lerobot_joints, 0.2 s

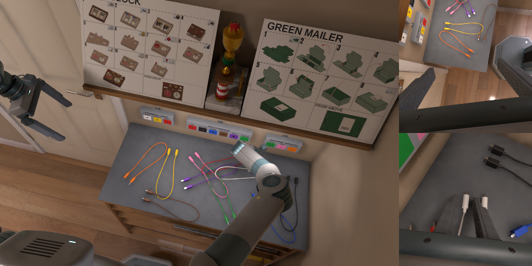R joints 82 34 -124 67 61 -68 125, 726 -499 20, 16 -58 -80, -96 -27 0, 30. L joints 122 65 -94 113 122 -83 -21, 507 277 487, 12 -42 -90, -96 -29 1, 128. Torso joints 765. Base. Camera 81 -250 1285, 52 8 -85, 21 -98 4
{"right_j1.pos": 82.2, "right_j2.pos": 34.4, "right_j3.pos": -124.4, "right_j4.pos": 66.9, "right_j5.pos": 61.4, "right_j6.pos": -68.4, "right_j7.pos": 125.5, "right_grip.pos": 24, "left_j1.pos": 122.1, "left_j2.pos": 65.0, "left_j3.pos": -94.0, "left_j4.pos": 113.5, "left_j5.pos": 122.5, "left_j6.pos": -83.4, "left_j7.pos": -20.6, "left_grip.pos": 100, "t1.pos": 765.4, "forward.pos": 0.0, "left.pos": 0.0, "turn_left.pos": 0.0}

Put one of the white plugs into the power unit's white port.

{"right_j1.pos": 81.7, "right_j2.pos": 34.2, "right_j3.pos": -124.3, "right_j4.pos": 66.3, "right_j5.pos": 61.2, "right_j6.pos": -68.0, "right_j7.pos": 125.4, "right_grip.pos": 24, "left_j1.pos": 122.0, "left_j2.pos": 65.0, "left_j3.pos": -94.0, "left_j4.pos": 113.5, "left_j5.pos": 122.4, "left_j6.pos": -83.3, "left_j7.pos": -20.6, "left_grip.pos": 100, "t1.pos": 765.5, "forward.pos": -0.1, "left.pos": 0.0, "turn_left.pos": 0.0}
